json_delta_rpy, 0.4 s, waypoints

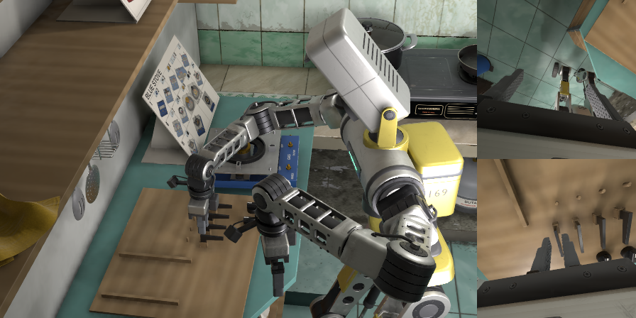R 480 -156 87, 3 0 -100, -29 -96 0, 20. L 340 250 321, 0 0 -100, 0 -100 0, 110. Base. Camera 467 1188 1338, -6 -79 -61, -99 11 -5

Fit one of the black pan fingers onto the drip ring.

{"right": {"position": {"x": -0.2, "y": 0.0, "z": -42.7}, "rotation": {"roll": 0.0, "pitch": -0.1, "yaw": 0.8}}, "left": {"position": {"x": -0.2, "y": 0.0, "z": 0.2}}, "base": {"forward": -0.1, "left": 0.0, "turn_left": 0.0}}
